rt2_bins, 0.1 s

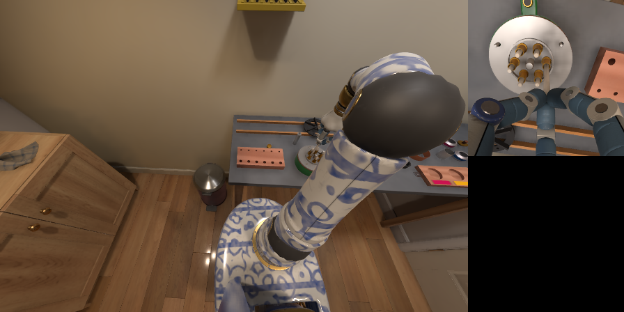R 394 -226 186, 0 0 -100, 41 91 0, 2, tips 0 -8 147, 8 5 147, -8 5 147. Base. Camera 11 147 672, 56 -3 -83, -5 -100 0

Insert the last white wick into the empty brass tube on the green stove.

0 128 128 128 128 128 128 255 128 131 127 126 126 126 131 126 126 128 128 128
